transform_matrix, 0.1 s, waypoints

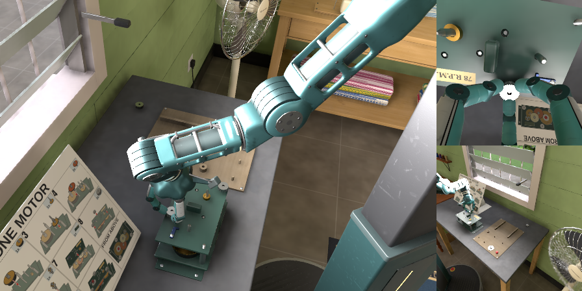R 173 416 94, 1 -1 -100, -51 86 -1, 19, tips 0 -17 151, 15 9 152, -16 9 152. Base. Camera -383 618 892, 63 -34 -70, -40 -91 9
matrix: -0.858 -0.513 0.005 0.173 -0.513 0.858 -0.009 0.416 0.001 -0.011 -1.000 0.094; gripper: 0.019; thumb: 0.000 -0.017 0.151; index: 0.015 0.009 0.152; middle: -0.016 0.009 0.152
base: 0.000 0.000 0.000

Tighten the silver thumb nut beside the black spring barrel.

matrix: -0.860 -0.510 0.005 0.173 -0.510 0.860 -0.007 0.417 -0.001 -0.009 -1.000 0.095; gripper: 0.020; thumb: 0.000 -0.018 0.151; index: 0.016 0.009 0.151
base: -0.001 0.000 0.000
